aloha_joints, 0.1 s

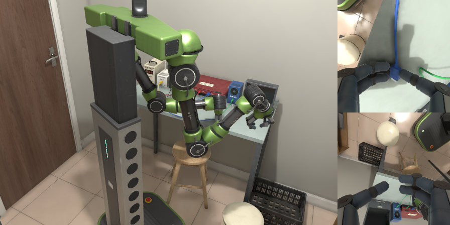R joints 34 6 137 11 -101 -163, 441 -390 198, 20 24 -95, -78 63 0, 18, tips 0 -18 130, 12 17 131, -12 17 131. L joints -43 21 78 -55 -90 -92, 563 -51 10, 27 11 -96, 65 72 26, 16, tips 0 17 129, 12 -16 130, -12 -16 130. Torso joints 636. Base. Camera -646 -996 1003, 55 64 -53, 77 -64 2
[-0.744, 0.360, 1.365, -0.966, -1.573, -1.611, 0.13, 0.000, 0.017, 0.129, 0.012, -0.016, 0.130, -0.012, -0.016, 0.130, 0.600, 0.112, 2.387, 0.193, -1.755, -2.839, 0.14, 0.000, -0.018, 0.130, 0.012, 0.017, 0.131, -0.012, 0.017, 0.131, 0.636, 0.000, 0.000, 0.000]

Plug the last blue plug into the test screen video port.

[-0.721, 0.363, 1.349, -0.937, -1.554, -1.617, 0.13, 0.000, 0.017, 0.130, 0.012, -0.016, 0.130, -0.012, -0.016, 0.130, 0.601, 0.112, 2.388, 0.194, -1.756, -2.839, 0.14, 0.000, -0.018, 0.130, 0.012, 0.017, 0.131, -0.012, 0.017, 0.131, 0.636, 0.000, 0.000, 0.000]
